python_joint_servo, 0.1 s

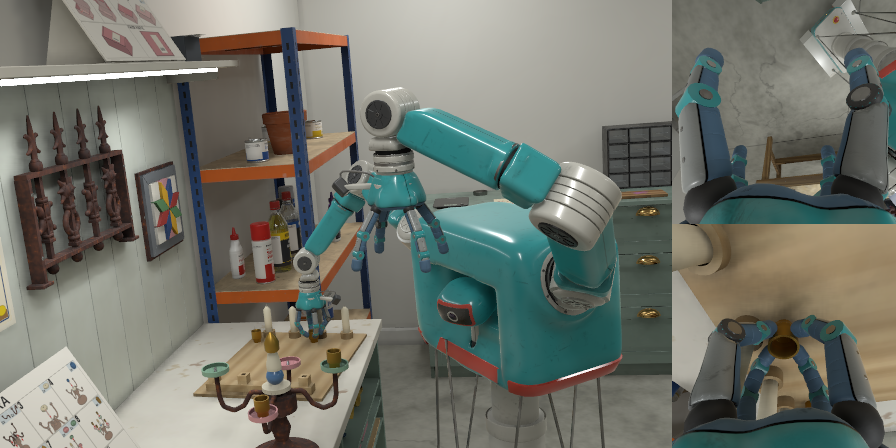R joints 47 114 -104 92 124 -38 -22, 185 -702 37, 1 0 -100, 99 -16 1, 23, tips 0 -18 122, 18 0 122, 0 19 122, -19 0 122. L joints 119 72 -72 92 -55 115 -34, 384 274 490, 0 0 -100, 0 -100 0, 126, tips 0 73 123, 73 0 123, 0 -73 123, -73 0 123. Torso joints 450. Base. Camera 891 1271 774, -37 -91 -20, -91 39 -9
right.servo_j([0.822, 1.984, -1.810, 1.597, 2.167, -0.664, -0.392])
right.gripper.move(0.023)
right.move_thumb(0.000, -0.018, 0.122)
right.move_index(0.018, 0.000, 0.122)
right.move_middle(0.000, 0.019, 0.122)
right.move_ring(-0.019, 0.000, 0.122)
left.servo_j([2.080, 1.251, -1.250, 1.609, -0.963, 2.013, -0.601])
left.gripper.move(0.126)
left.move_thumb(0.000, 0.073, 0.123)
left.move_index(0.073, 0.000, 0.123)
left.move_middle(0.000, -0.073, 0.123)
left.move_ring(-0.073, 0.000, 0.123)
torso.move(0.450)
base.move(0.000, 0.000, 0.000)

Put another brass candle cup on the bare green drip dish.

right.servo_j([0.839, 2.037, -1.774, 1.630, 2.139, -0.718, -0.406])
right.gripper.move(0.008)
right.move_thumb(0.000, -0.009, 0.118)
right.move_index(0.006, 0.000, 0.117)
right.move_middle(0.000, 0.004, 0.116)
right.move_ring(-0.007, 0.000, 0.117)
left.servo_j([2.079, 1.254, -1.249, 1.611, -0.962, 2.013, -0.602])
